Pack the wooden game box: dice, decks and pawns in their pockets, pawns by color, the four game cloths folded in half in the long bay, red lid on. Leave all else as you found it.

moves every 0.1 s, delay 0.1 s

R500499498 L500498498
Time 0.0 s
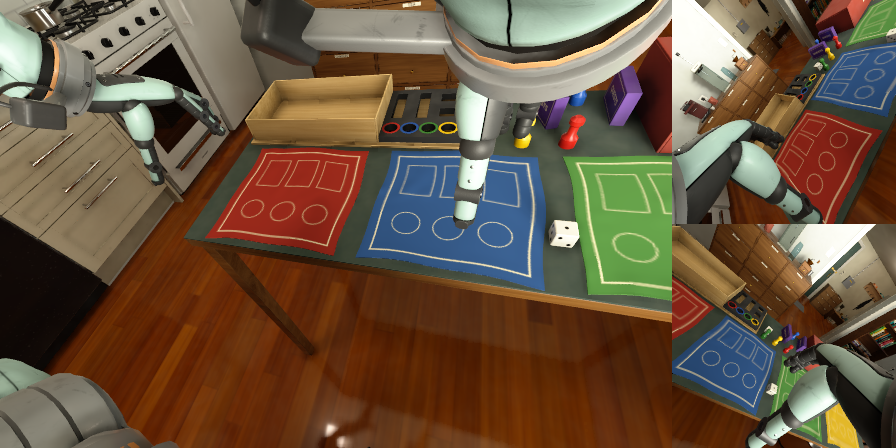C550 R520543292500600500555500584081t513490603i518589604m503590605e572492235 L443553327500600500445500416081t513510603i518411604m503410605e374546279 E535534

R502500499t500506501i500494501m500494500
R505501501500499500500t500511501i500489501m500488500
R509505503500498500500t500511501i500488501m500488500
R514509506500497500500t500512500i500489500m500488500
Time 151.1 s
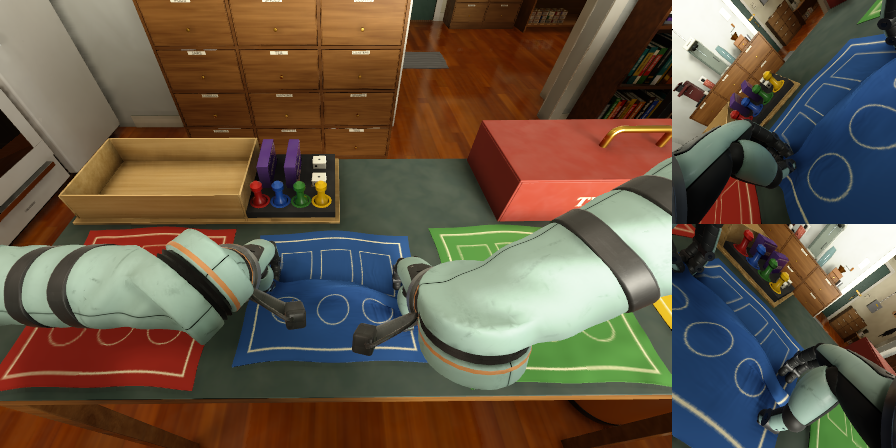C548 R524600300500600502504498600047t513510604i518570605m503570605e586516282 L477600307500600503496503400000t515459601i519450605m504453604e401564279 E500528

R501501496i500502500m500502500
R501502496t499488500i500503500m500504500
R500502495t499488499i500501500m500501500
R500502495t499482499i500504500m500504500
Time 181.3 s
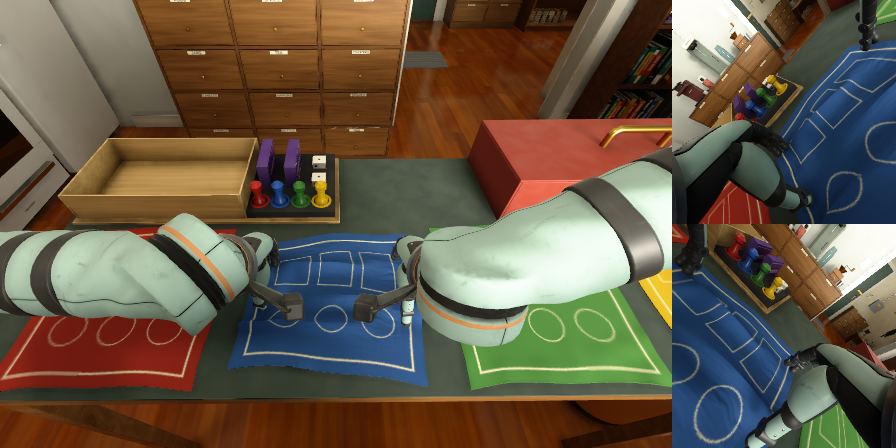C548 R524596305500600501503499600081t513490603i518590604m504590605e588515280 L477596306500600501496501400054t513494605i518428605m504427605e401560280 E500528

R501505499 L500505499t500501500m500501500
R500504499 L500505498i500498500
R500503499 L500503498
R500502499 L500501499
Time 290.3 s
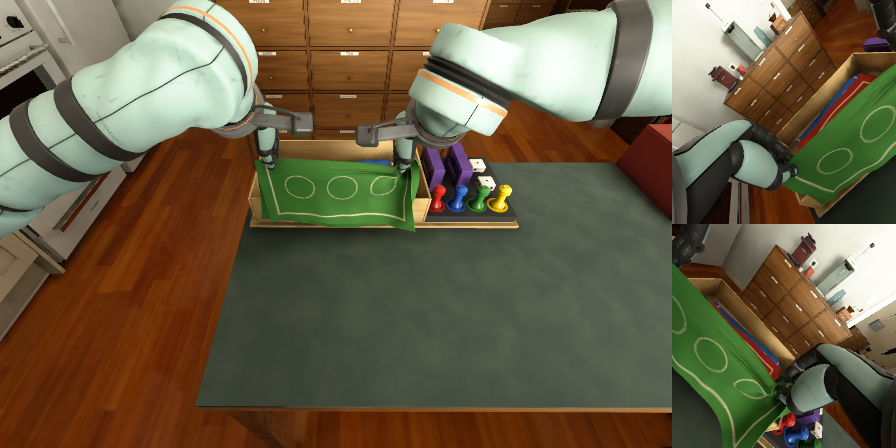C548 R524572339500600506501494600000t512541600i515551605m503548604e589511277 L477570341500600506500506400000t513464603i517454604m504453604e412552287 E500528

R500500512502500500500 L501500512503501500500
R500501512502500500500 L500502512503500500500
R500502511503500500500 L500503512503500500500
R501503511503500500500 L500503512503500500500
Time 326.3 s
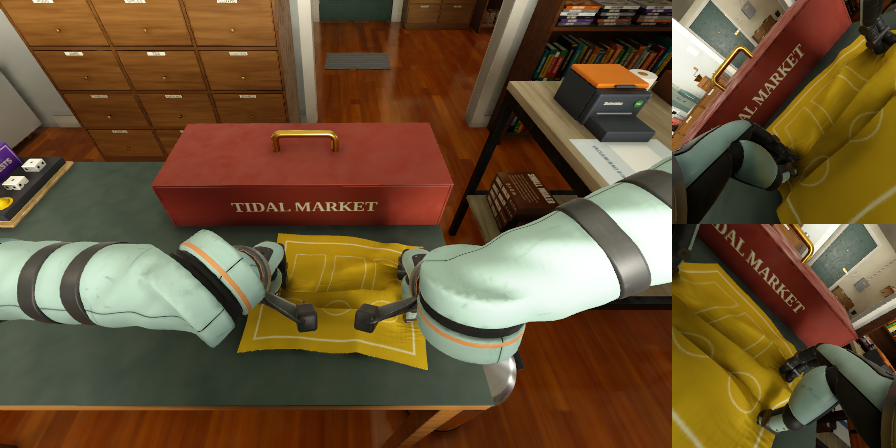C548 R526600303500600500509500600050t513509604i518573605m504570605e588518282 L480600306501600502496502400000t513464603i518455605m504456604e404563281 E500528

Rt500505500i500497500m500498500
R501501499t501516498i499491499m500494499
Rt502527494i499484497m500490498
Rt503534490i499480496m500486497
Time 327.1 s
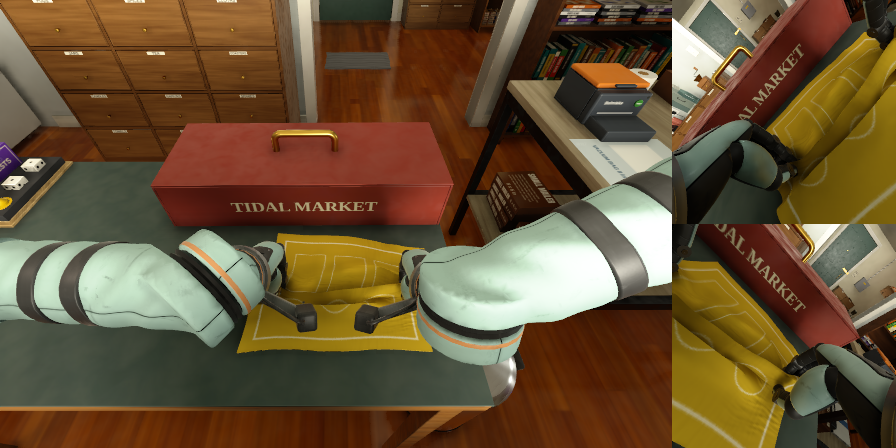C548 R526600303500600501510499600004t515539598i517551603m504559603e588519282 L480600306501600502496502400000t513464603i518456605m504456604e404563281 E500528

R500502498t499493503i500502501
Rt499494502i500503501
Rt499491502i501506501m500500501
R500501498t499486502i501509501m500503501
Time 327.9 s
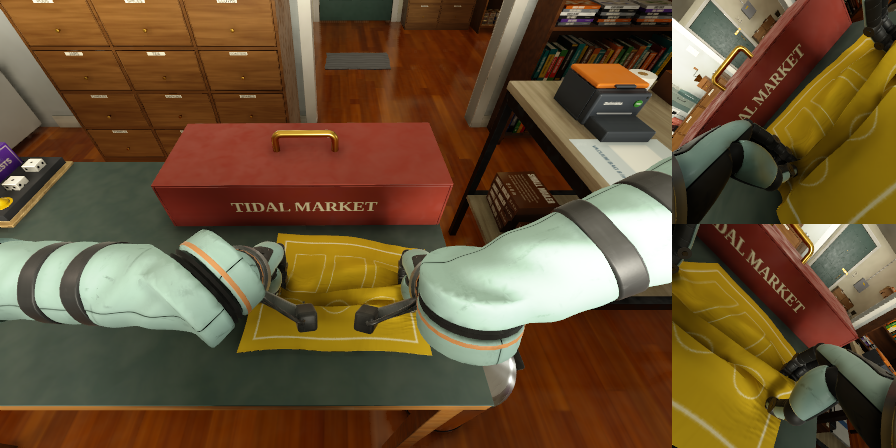C548 R526600303500600501510499600023t513524603i518560604m503560604e588519282 L480600306501600502496502400000t513464603i518455605m504456604e404563281 E500528

Rt500485501
Rt500487501i500507501m500504501
Rt500488500i500507500
R501502500t500502500i500499500m500499500
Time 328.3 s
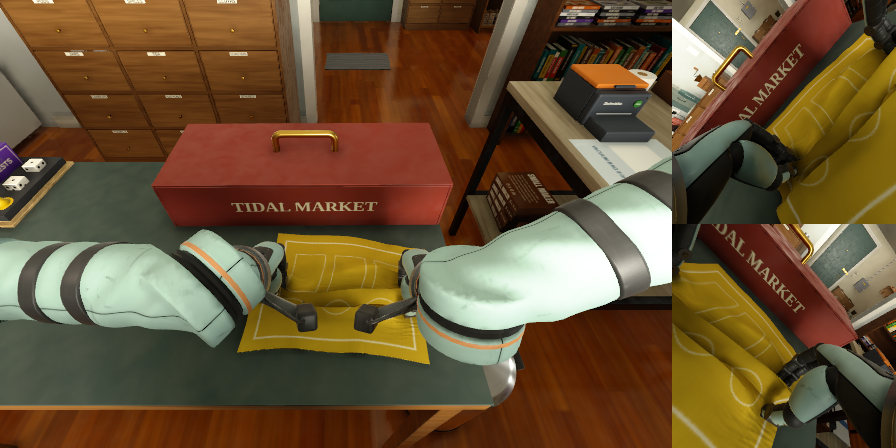C548 R526600303500600501510499600034t513515604i518561606m503562605e588519282 L480600306501600502496502400000t513464603i518455605m504456604e404563281 E500528

Rt500510499i500493499m500497500
Rt501520497i500487498m500494499
Rt502529492i500482495m500492498
R501501499t503530489i499483494m500489497
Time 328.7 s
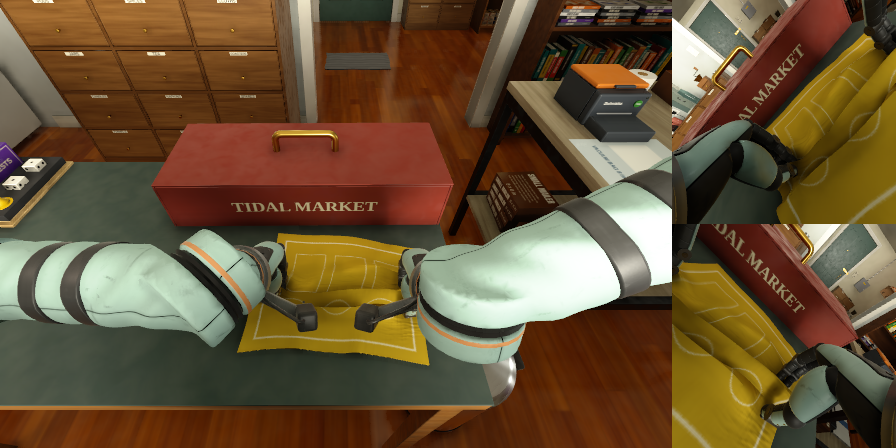C548 R526600303500600500509500600029t513518604i518557605m504562605e588519282 L480600306501600502496502400000t513464603i518455605m504456604e404563281 E500528

Rt502518494i499491497
R500500498t501506498i500495499m500494499
R500500498t500503500i500496500
R500501499t500500501i500497500m500499501
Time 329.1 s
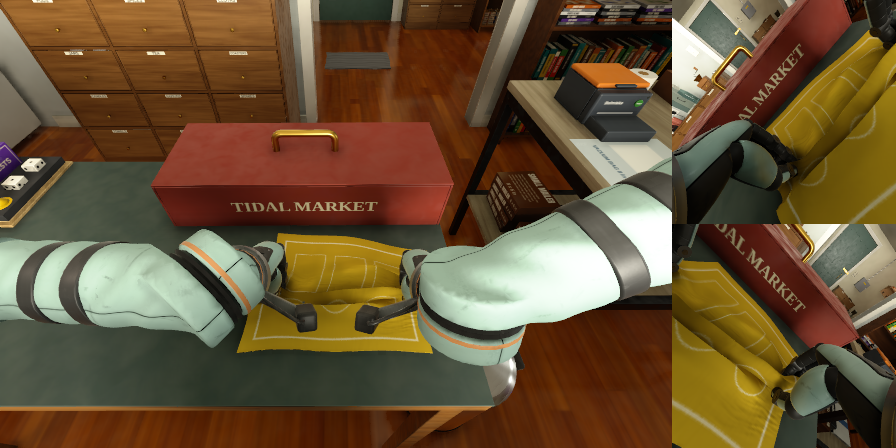C548 R526600303500600500510500600001t514536600i517548603m503552603e588519282 L480600306501600502496502400000t513464603i518456605m504456604e404563281 E500528

Rt500497501i500498500m500500501
Rt500497502i500499501
Rt500496502i500500501m500501501
Ri500501501
Rt499495501i500504501m500502501
Rt499492502i501506501
Rt499492502i501507501m500503501
Rt499491502i501508502
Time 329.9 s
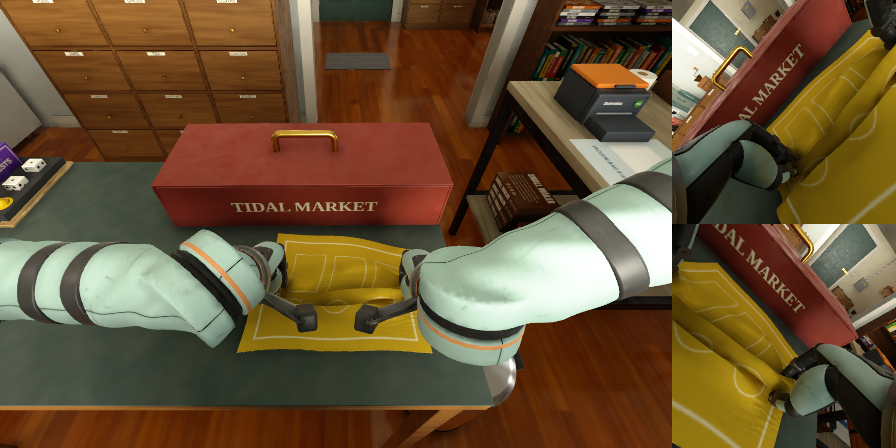C548 R526600303500600501510499600005t513532603i517548604m503552604e588519282 L480600306501600502496502400000t513464603i518456605m504456604e404563281 E500528

Rt499489502i500508502m500503502
Rt499496501i500504501m500502501
Rt500502500i500499500m500500501
Rt501509498i500495499m500498500
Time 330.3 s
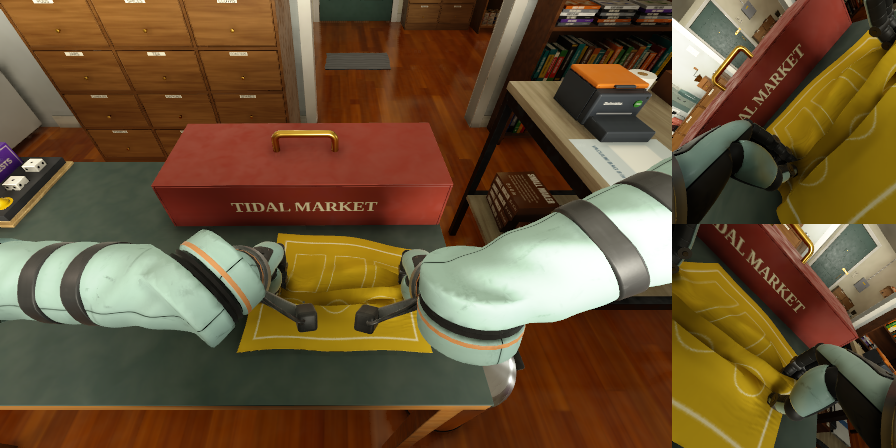C548 R526600303500600501510499600009t513530603i518550604m503552604e588519282 L480600306501600502496502400000t513464603i518455605m504456604e404563281 E500528

R500501499t501515495i500492497m500496499
Rt503523490i499487494m500493497
Rt502520490i499488494m500492497
Rt503522488i499485493m501492497
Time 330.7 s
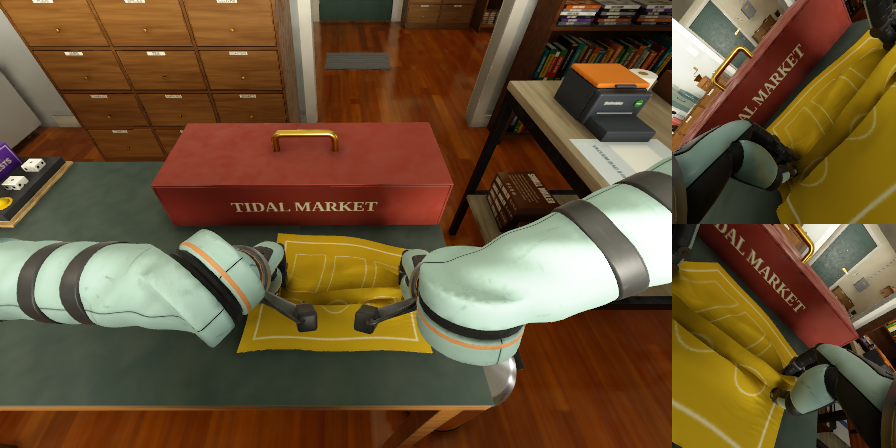C548 R526600303500600500510500600000t513536602i517548603m503550603e588519282 L480600306501600502496502400000t513464603i518456605m504456604e404563281 E500528

R501501499t503522487i500484493m501493497
Rt504523487m500493497
Ri502483493
Rt505523487
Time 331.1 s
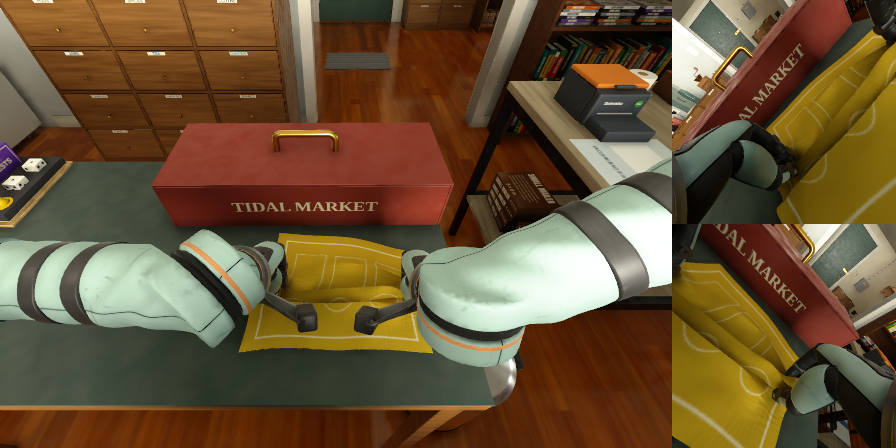C548 R526600303500600501509499600000t512537602i514548603m503548603e588519282 L480600306501600502496502400000t513464603i518455605m504456604e404563281 E500528

R501502499i502482492m501493497
Rt504524487m501493497
hold
Rm500492497
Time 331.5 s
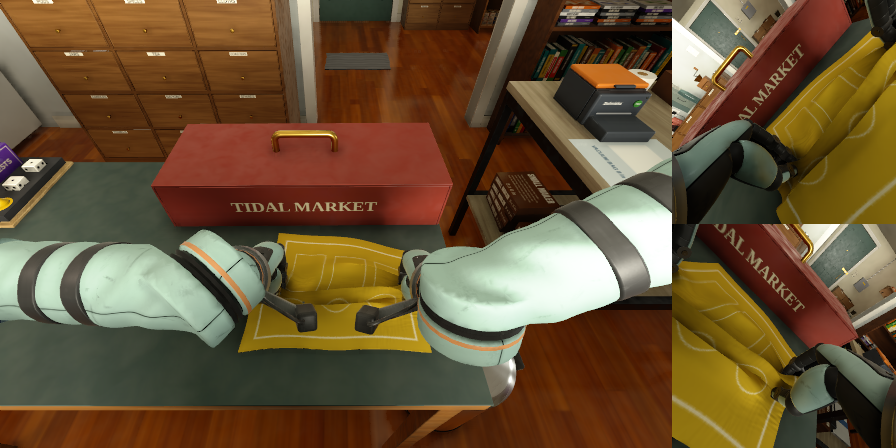C548 R526600303500600501510499600000t513537602i519547604m504548603e588519282 L479600306501600502496502400000t513464603i518456605m504456604e404563281 E500528

hold
R500502500
Rt505523487
Rm501491496
Ri497485493
hold
R501501499 L500498499
R501500499t506524486i498484492 L500497499
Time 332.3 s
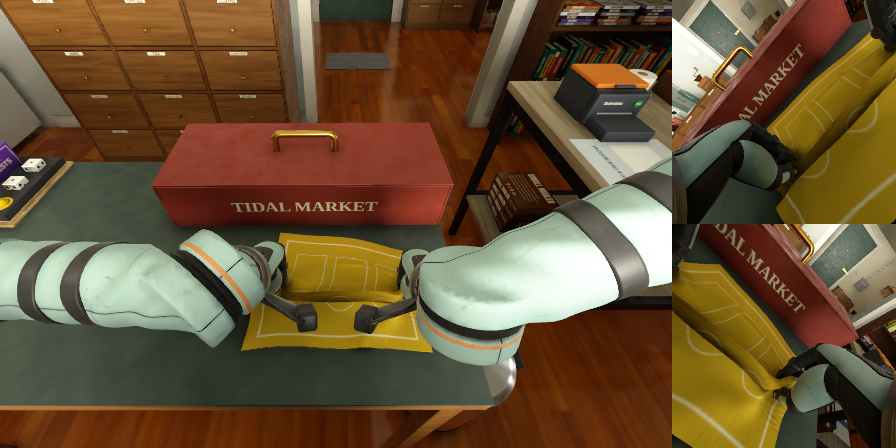C548 R526600303500600501510499600000t511538602i519545603m503548604e588519282 L480600306501600502496502400000t513464603i518456605m504456604e404563281 E500528

R501497500 L501494499
R501493500 L501490499
R501489501500499500500t507524486 L500487500
R500487501i500484492m500490496 L500485500
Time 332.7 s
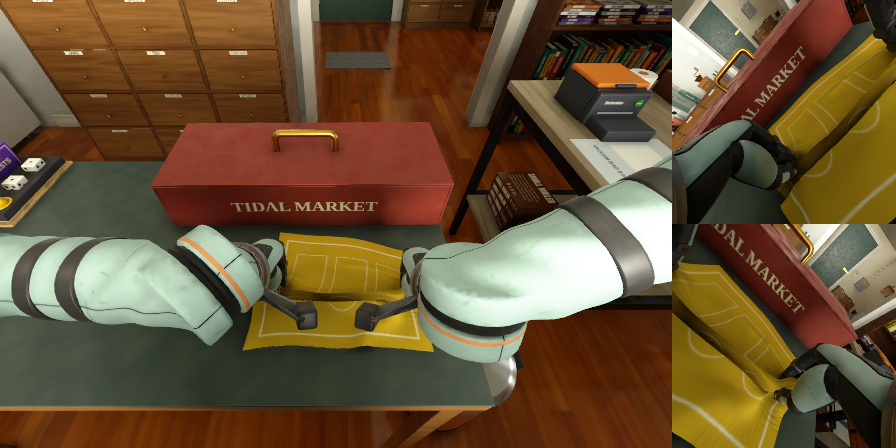C548 R526599303500600500510500600000t510538602i516545603m504549604e589518281 L480598306501600502496502400000t513464603i518455605m504456604e404561281 E500528

R500487501500499500500 L500484500499499500500
R500487501500498500500 L500483500
R500486502m501490495 L500484500
R500486502500499500500i498484492 L500484500500500501500
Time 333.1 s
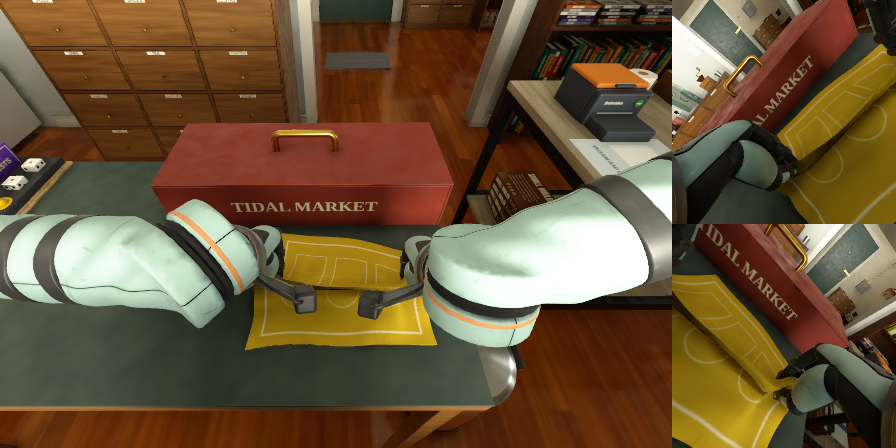C548 R526594304500600500507500600000t510538602i518544603m503548605e591515279 L480592306501600501496501400000t513464603i518455605m504456604e404556282 E500528

R500487503500499500500 L500484500
R500487503500499500500t506525486 L501485501
R500487504500499500500 L501485502499500500500
R500487505500499500500 L500484503
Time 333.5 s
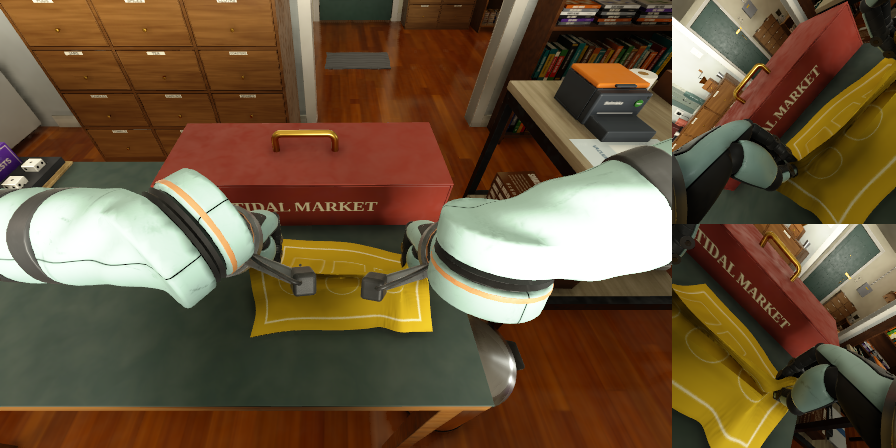C548 R526588306500600500506500600000t510538602i518544604m503548605e592512276 L480585307500600501496501400000t513464603i518455605m504456604e405550283 E500528

R500488505 L500484504500499500500
R500488505500499500500 L500485504
R501488505i498483491 L500486505
R501488505 L500486505e502499501
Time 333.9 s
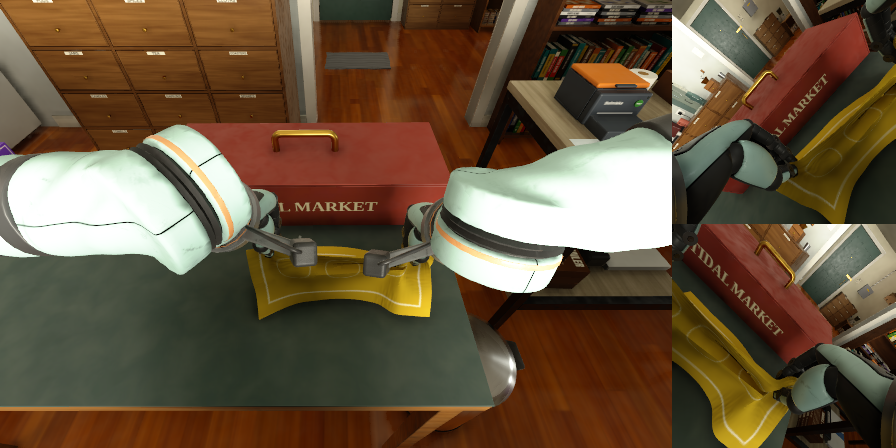C548 R526583308500600500504500600000t510538602i519544604m503548605e594511274 L480579309500600500497500400000t513464603i518455605m504456604e405546283 E500528

R500488505 L500485504
R500488506501499500500 L500485504
R500488506 L500485505
R500488505500499500500 L500485505501499500500
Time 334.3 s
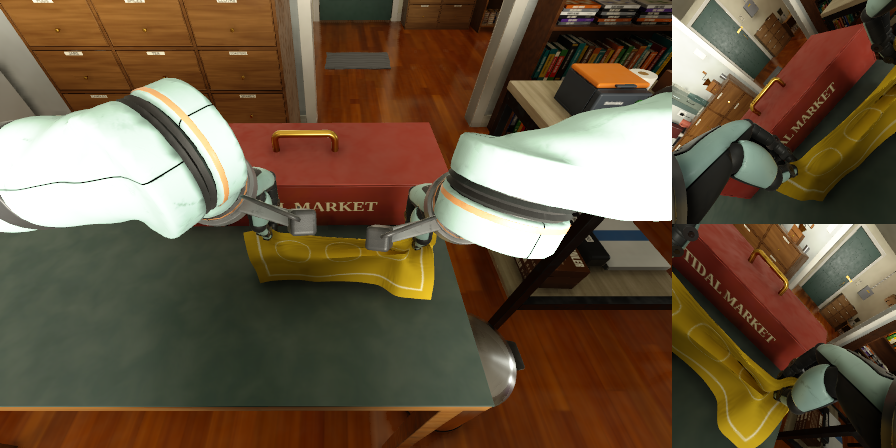C548 R526579311500600500504500600000t510538602i517544604m503548605e595509273 L480573311500600500497500400000t513464603i518455605m504456604e406543283 E500528

R500488505 L500486504
R500489504 L500487503
R500492503 L500490502
R500494502 L500493501
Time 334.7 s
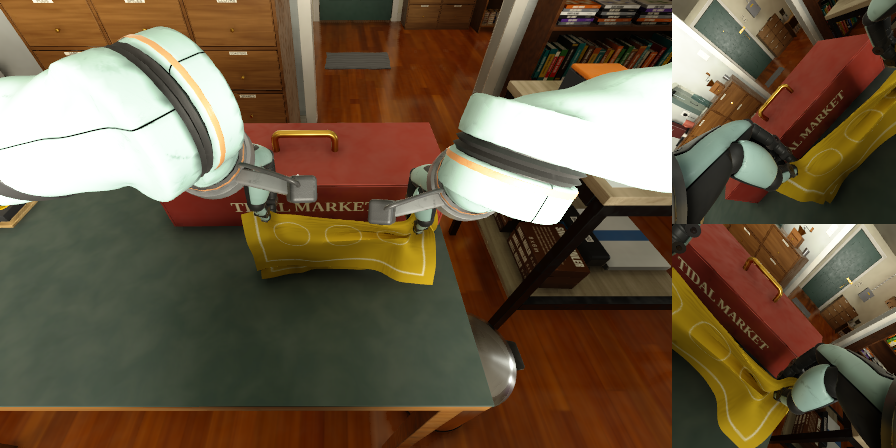C548 R526574314500600500503500600000t510538602i517544604m503548605e595508272 L480568314500600500498500400000t513464603i518455605m504456604e406539283 E500528

L500495501
hold
hold
L500499498
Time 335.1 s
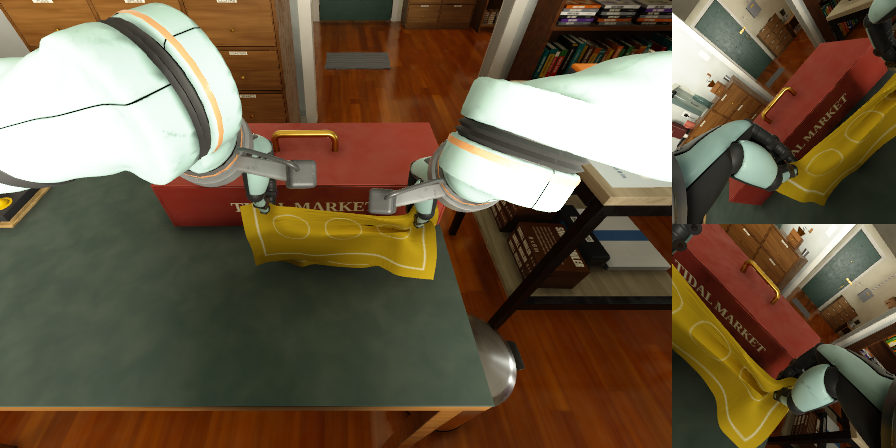C548 R526573314500600500503500600000t510538602i517544604m503548605e595507271 L480566315500600500498500400000t513464603i518455605m504456604e407539283 E500528

hold
hold
hold
B500502500
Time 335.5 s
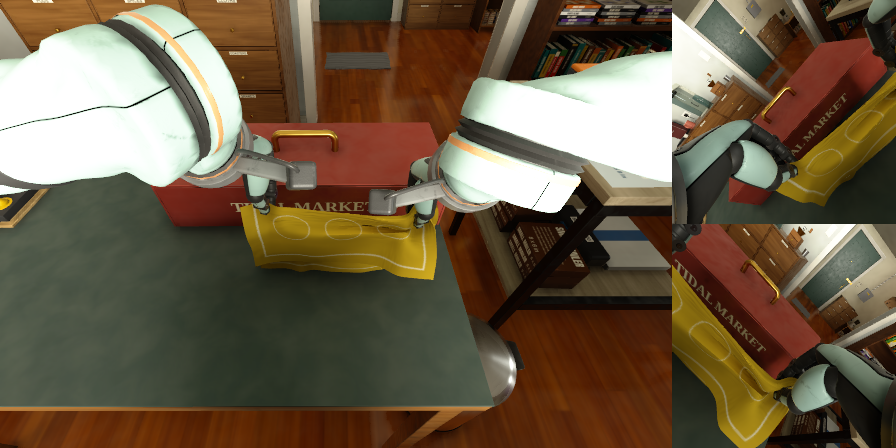C548 R526573314500600500503500600000t510538602i517544604m503548605e595507271 L480566314500600501498501400000t513464603i518455605m504456604e407539283 E500528

B500507500
R499498499 B500513500
B500518500
B500523500
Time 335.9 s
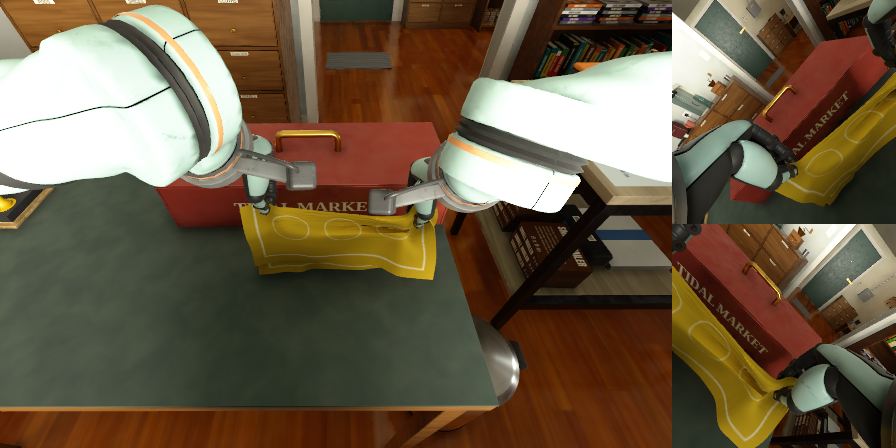C548 R526573314500600500503500600000t510538602i517544604m503548605e594507271 L479566314500600501498501400000t513464603i518455605m504456604e406539283 E500528

B500528500
B500533500
B500538500
B500543500
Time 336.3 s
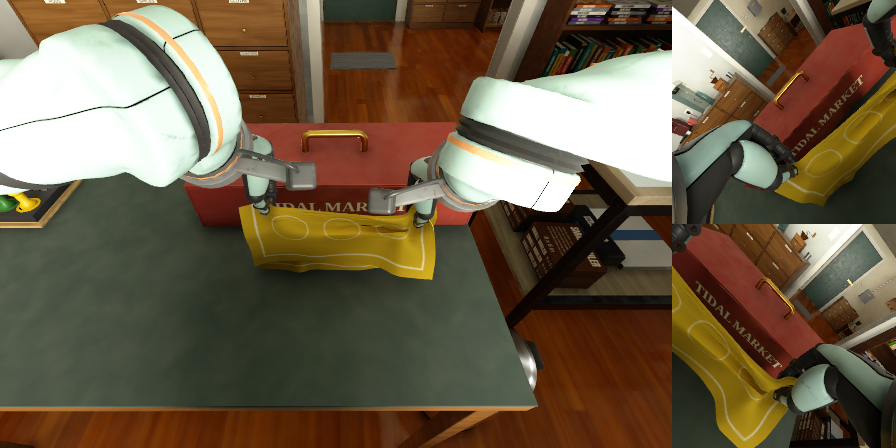C548 R526573314500600500503500600000t510538602i517544604m503548605e594507271 L480566314500600501498501400000t513464603i518455605m504456604e406539283 E500528

B500547500
B499551501
B499555501
B500558500
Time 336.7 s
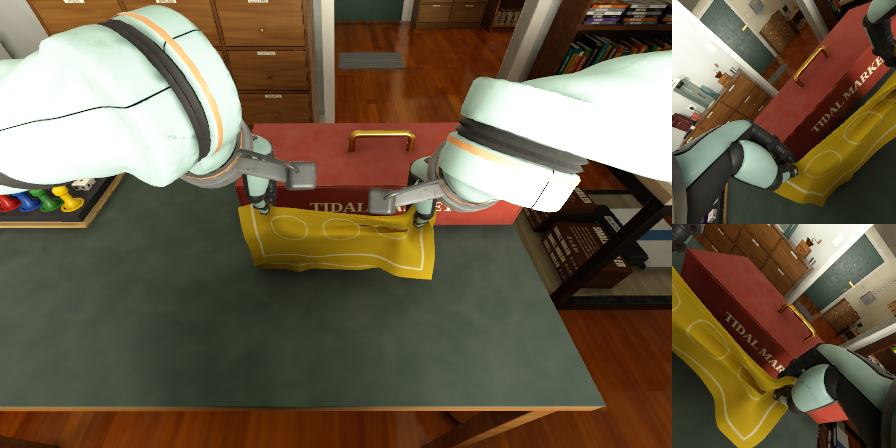C548 R526573314500600500503500600000t510538602i517544604m503548605e595507271 L480566314500600500498500400000t513464603i518455605m504456604e406539283 E500528

B500561500
B500564500
B500567500
B500569500
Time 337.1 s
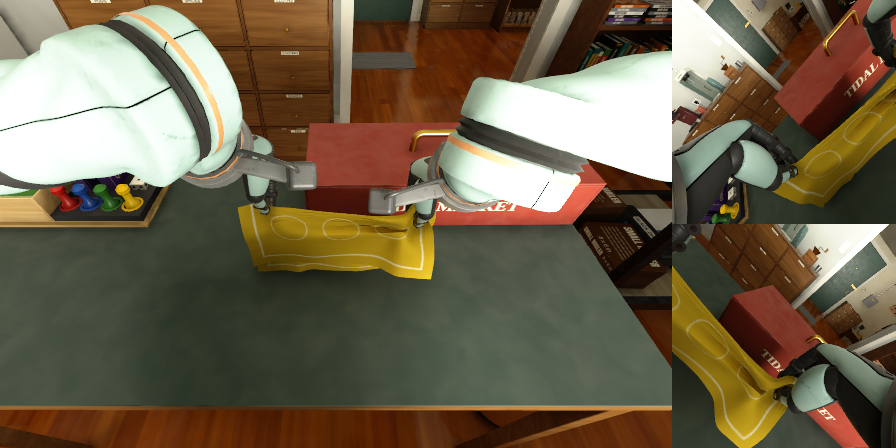C548 R526573314500600500503500600000t510538602i517544604m503548605e595507271 L480566314500600500498500400000t513464603i518455605m504456604e406539283 E500528

B500571500
B500572500
B500573501
B499574501
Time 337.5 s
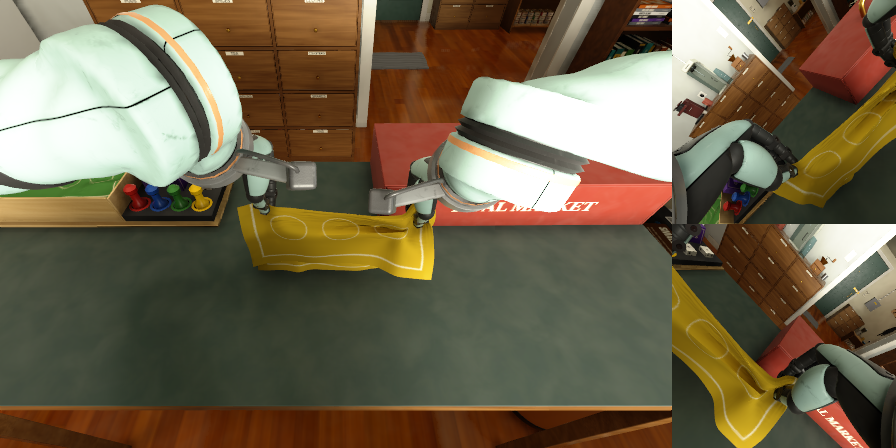C548 R526573314500600500503500600000t510538602i517544604m503548605e595507271 L480566314500600501498501400000t513464603i518455605m504456604e407539283 E500528

B499574500
B500573500
B500573500
B500572500
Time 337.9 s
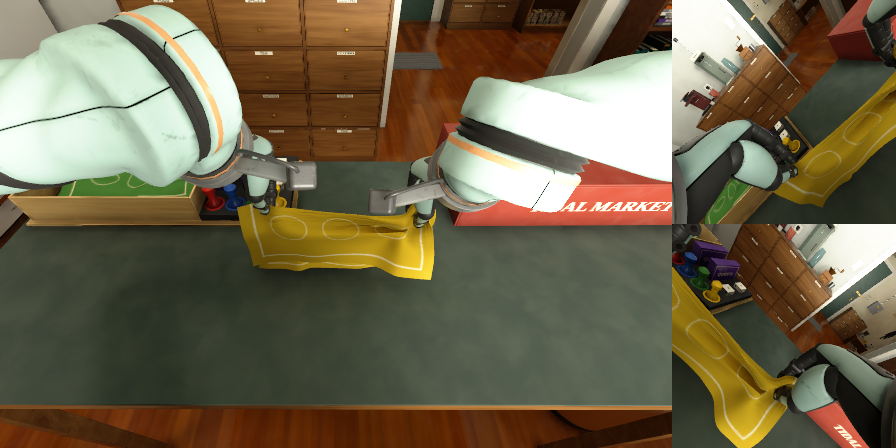C548 R526573314500600500503500600000t510538602i517544604m503548605e595507272 L480566314500600501498501400000t513464603i518455605m504456604e407539284 E500528

B500570500
B500569500
B500567500
B500564501
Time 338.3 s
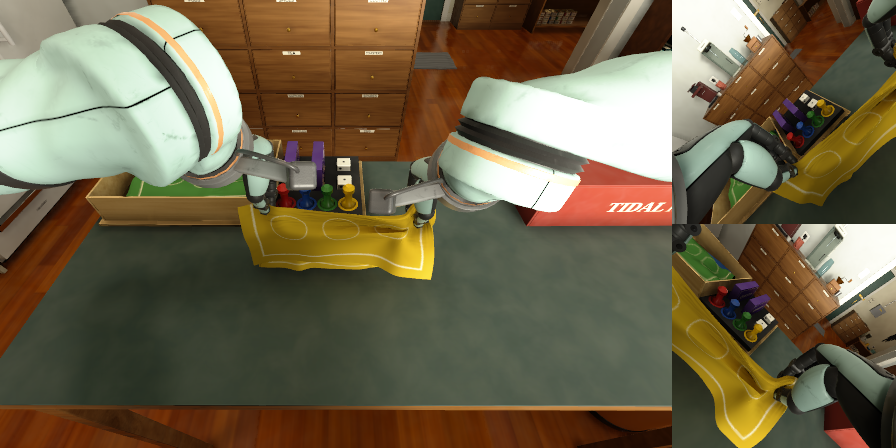C548 R526573314500600500503500600000t510538602i517544604m503548605e595507271 L480566314500600500498500400000t513464603i518455605m504456604e407539283 E500528

B499561501
B499558500
B500555500
B500551500
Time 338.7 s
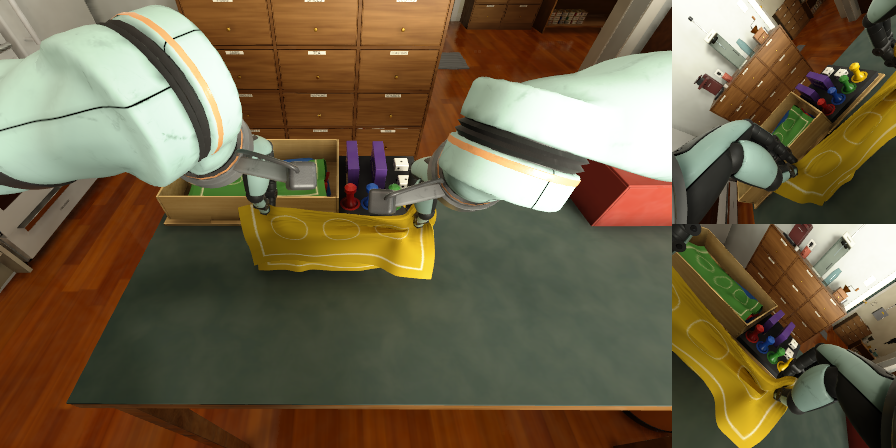C548 R526573314500600500503500600000t510538602i517544604m503548605e595507271 L480566314500600500498500400000t513464603i518455605m504456604e407539283 E500528

B500546500
B500542500
B500538500
B500533500
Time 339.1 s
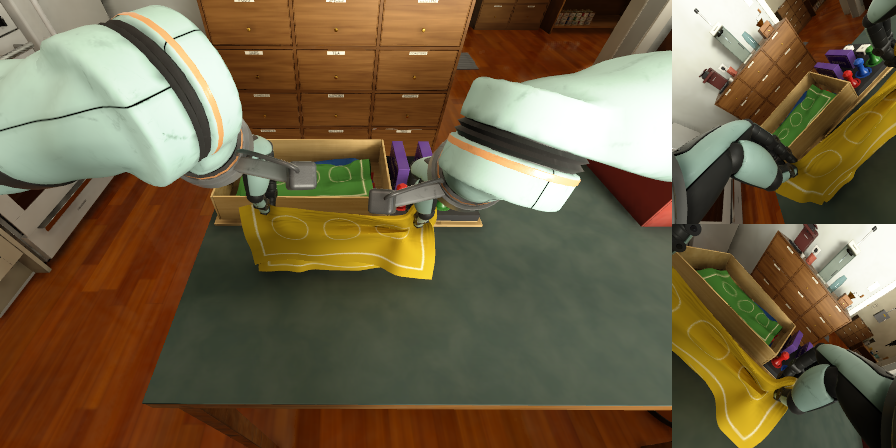C548 R526573314500600500503500600000t510538602i517544604m503548605e595507271 L480566314500600500498500400000t513464603i518455605m504456604e407539283 E500528

B500528500
B500523500
B500518500
B500512500
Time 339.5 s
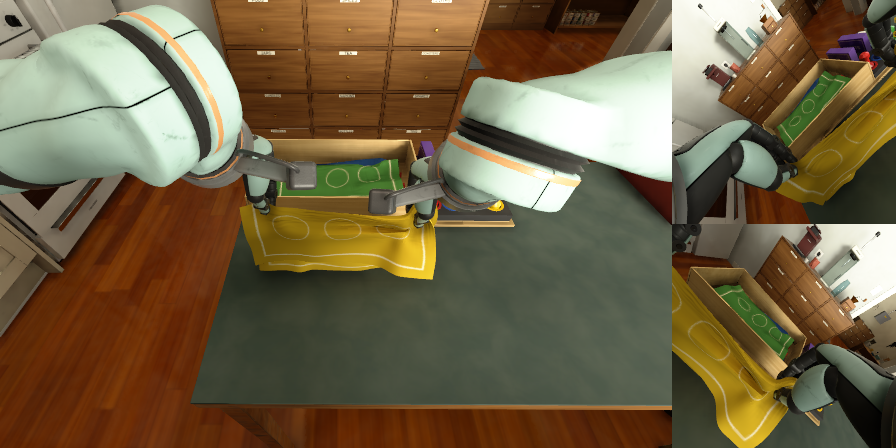C548 R526573314500600500503500600000t510538602i517544604m503548605e596507271 L480566314500600501498501400000t513464603i518455605m504456604e407539283 E500528

B500507500
hold
hold
hold
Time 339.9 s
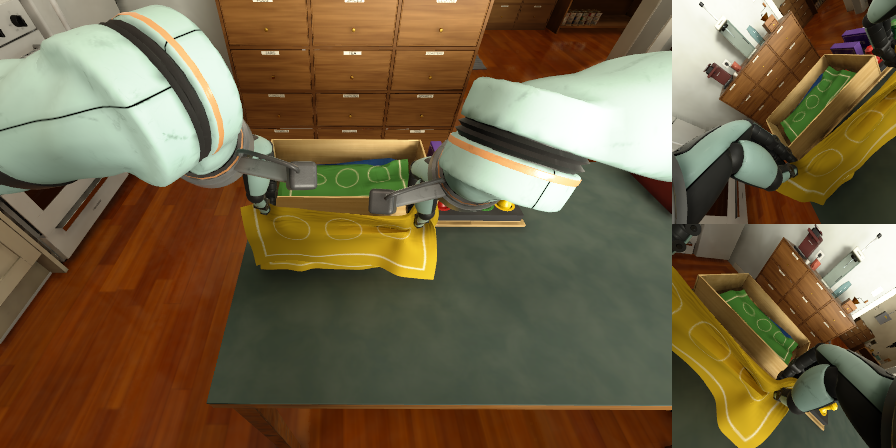C548 R526573314500600500503500600000t510538602i517544604m503548605e595507271 L480566314500600501498501400000t513464603i518455605m504456604e407539283 E500528

hold
hold
hold
R500498500 L500498500
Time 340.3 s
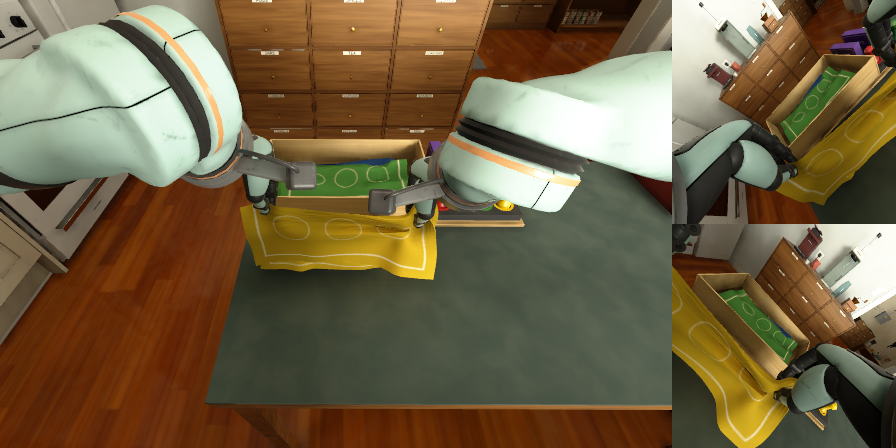C548 R526573314500600500503500600000t510538602i517544604m503548605e595507271 L480566314500600501498501400000t513464603i518455605m504456604e407539283 E500528

R501498502 L500498503
R501499506 L501499506
R501499509 L501499509
R500499511 L500498513501500500500
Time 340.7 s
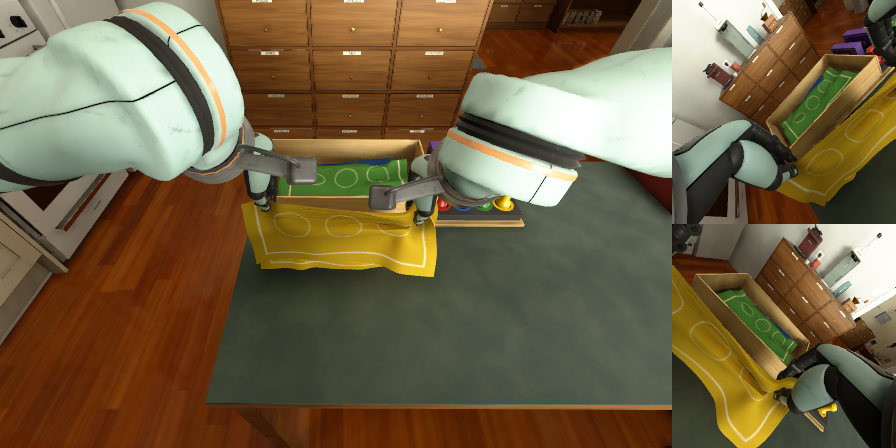C548 R526573316500600500503500600000t510538602i517544604m503548605e595508272 L480566316500600500498500400000t513464603i518455605m504456604e407539284 E500528

R501498512 L501498514
R501498512 L501499514
R501498512 L501499514
R501499513 L501498514501500500500
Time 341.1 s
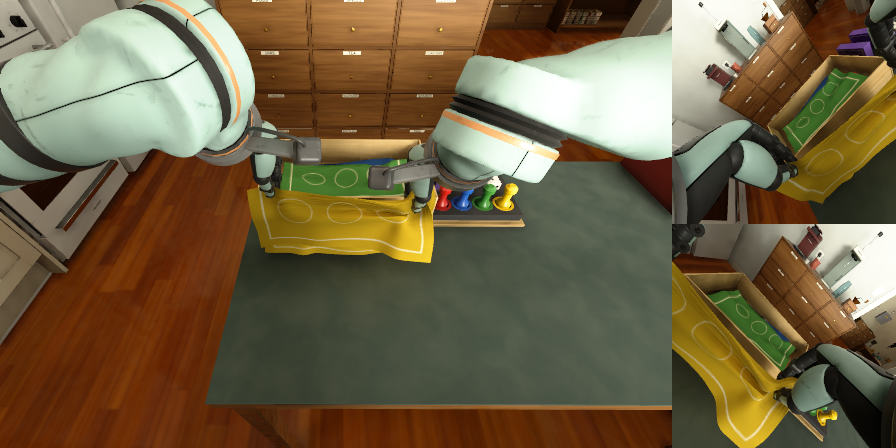C548 R526573321500600500503500600000t510538602i517544604m503548605e594509273 L480566322500600501498501400000t513464603i518455605m504456604e409541285 E500528

R501499513 L501498514
R501498512 L501498514
R500498512 L501498514501500500500
R501498513 L501499514e507512504
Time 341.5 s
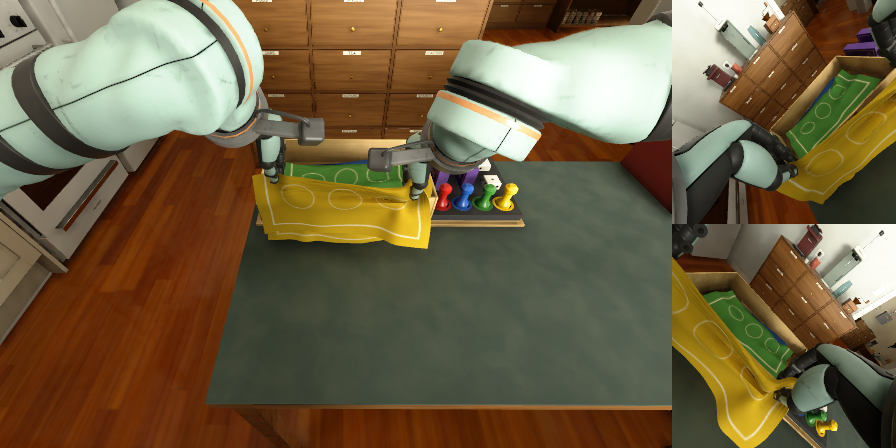C548 R527573327500600500503500600000t510538602i517544604m503548605e593510274 L481566329500600501498501400000t513464603i518455605m504456604e411543286 E500528

R501499513 L501499514
R501499513 L501499514501500500500
R501498512 L501498514
R500498512 L500498514502500500500
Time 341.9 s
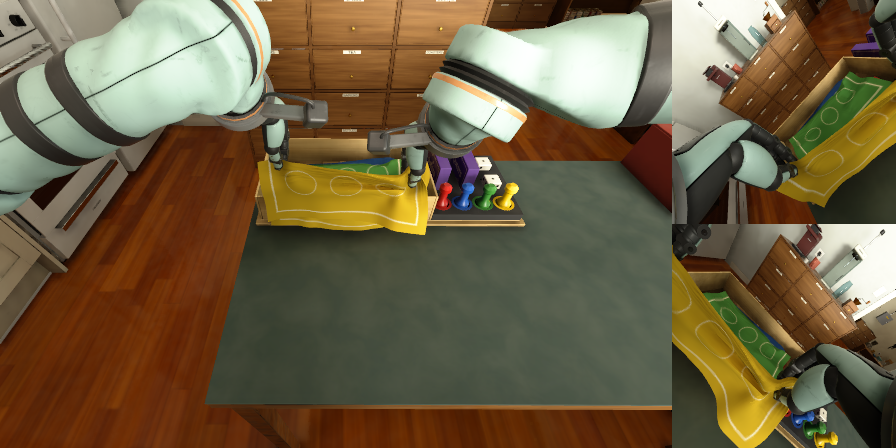C548 R527573333500600500503500600000t510538602i517544604m503548605e592511276 L481566336500600502498502400000t513464603i518455605m504456604e414546287 E500528

R500498512 L501498514
R501498513 L500500514
R501499513 L500501514
R500501512 L501503513502500499500
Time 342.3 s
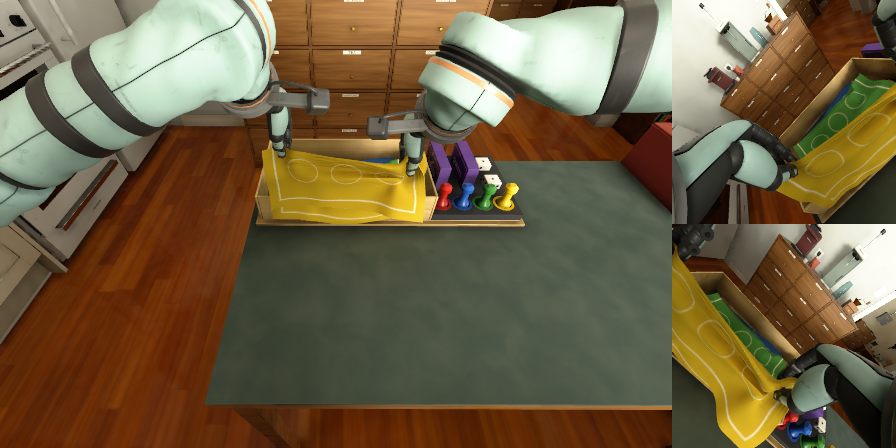C548 R527573340500600500503500600000t510538602i517544604m503548605e590513278 L481566343500600503498503400000t513464603i518455605m504456604e417548288 E500528

R500501512 L500504513503500500500
R500502512501499500500 L500504513503500500500
R501504511 L500504512
R501505510 L500505512502500500500
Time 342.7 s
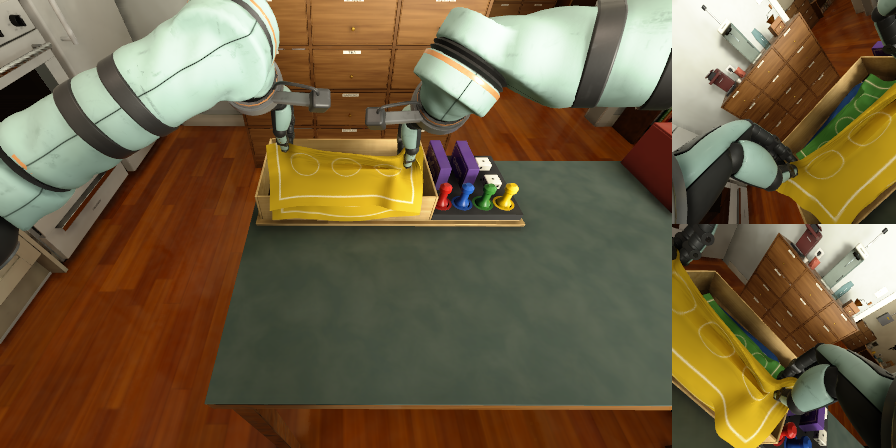C548 R527574345500600500502500600000t510538602i517544604m503548605e588515280 L482569349500600506498506400000t513464603i518455605m504456604e419550289 E500528

R500505511 L500506512503500500500
R500506511 L500506512
R500506510 L500506512502500500500
R500506509 L500507511502500500500
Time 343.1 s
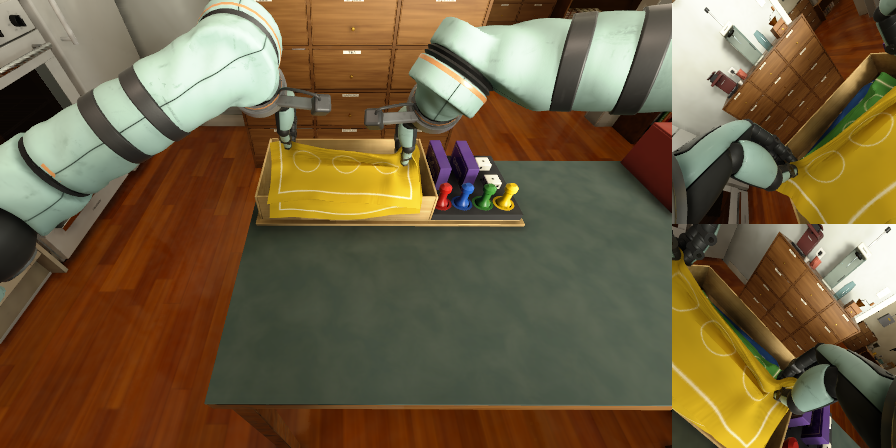C548 R527577351500600500502500600000t510538602i517544604m503548605e586518282 L482572355500600508498508400000t513464603i518455605m504456604e421553290 E500528

R500507509 L500507511503500500500
R500508509 L500507511
R500507509 L499508511502500500500
R500507508 L500507509502500500500
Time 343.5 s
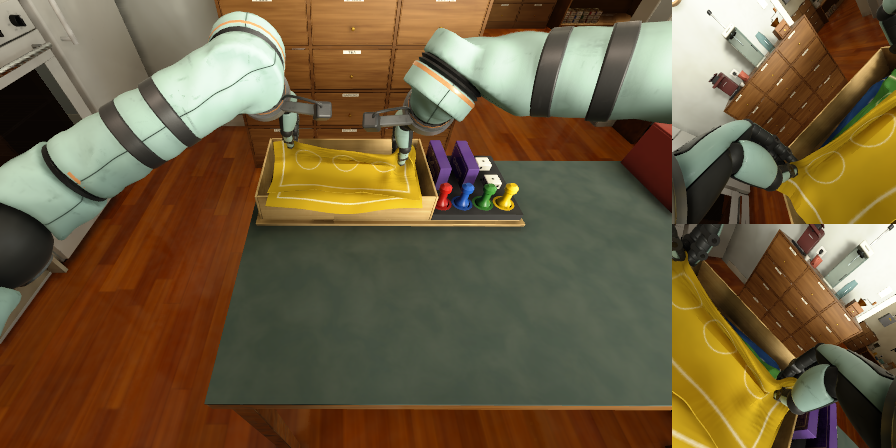C548 R527581355500600500502500600000t510538602i517544604m503548605e583521284 L482576361500599511498511401000t513464603i518455605m504456604e423555290 E500528

R500505507 L500505507502500500500
R500503504 L500503505502500500500
R500501502 L500501503
hold
